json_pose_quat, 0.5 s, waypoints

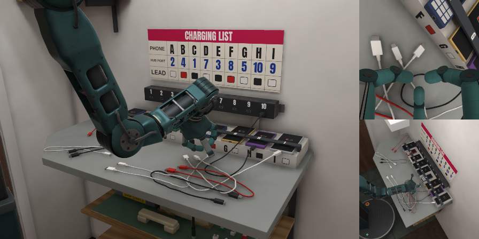R 524 77 50, 49 5 -87, 52 -82 24, 22, tips 0 -19 137, 16 9 136, -17 10 136. Base. Camera -127 -645 491, 57 76 -33, 79 -61 -3
{"arm": {"position": [0.524, 0.077, 0.050], "rotation": [0.052, 0.920, 0.296, 0.252], "gripper": 0.022, "thumb": [0.000, -0.019, 0.137], "index": [0.016, 0.009, 0.136], "middle": [-0.017, 0.010, 0.136]}, "base": [0.000, 0.000, 0.000]}

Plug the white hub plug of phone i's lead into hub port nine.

{"arm": {"position": [0.551, 0.096, 0.051], "rotation": [0.060, 0.931, 0.262, 0.249], "gripper": 0.026, "thumb": [0.000, -0.021, 0.137], "index": [0.018, 0.010, 0.137], "middle": [-0.019, 0.011, 0.137]}}
